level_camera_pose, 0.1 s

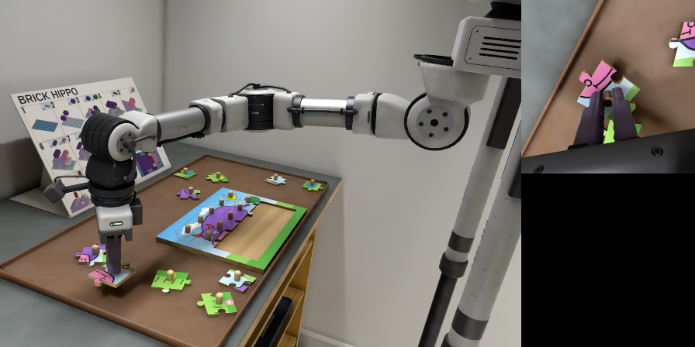R -208 417 612, -1 100 1, -41 -1 91, 11. Base. Camera 482, 4 35 94, 99 -10 0
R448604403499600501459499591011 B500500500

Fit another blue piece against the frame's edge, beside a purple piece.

R456603410500600501483499598000
